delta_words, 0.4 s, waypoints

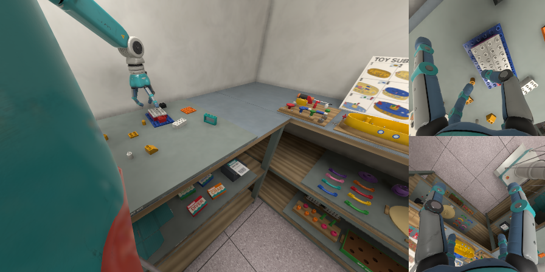R 521 -24 -135, 0 100 0, -61 0 79, 126, tips 0 -73 123, 72 0 123, 0 72 123, -72 0 123. L -272 229 606, 1 100 1, 63 -1 77, 25, tips 0 20 123, 90 0 113, 0 -19 123, -91 0 113. Base. Head 52 34. Camera 327, 0 57 82, 100 0 0

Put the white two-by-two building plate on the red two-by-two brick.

R right 0t500500500i500500500m500500500r500500500 L left 50 up 16 near 15 ccw 31 open 7t500503500i506500495m500496500r495500496 B500500500 E500500
